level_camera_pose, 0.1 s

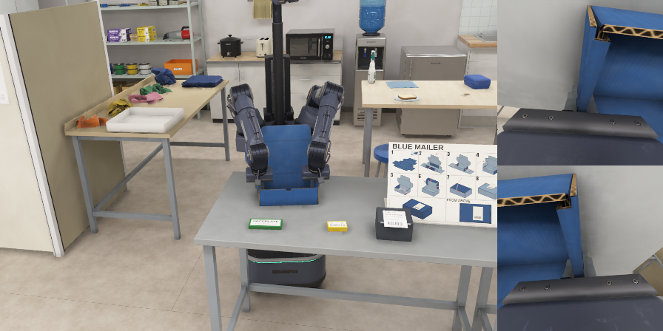R 8 888 1833, 0 91 41, -100 0 0, 10. L 243 887 1830, 0 91 42, -100 0 1, 10. Base. Camera 912, -2 39 92, 100 5 0
R502722708500591541400500500010 L561722708500591542400500501010 B500500500

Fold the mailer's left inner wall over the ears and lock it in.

R502723710500588547400500501010 L561723709500588547400500501009
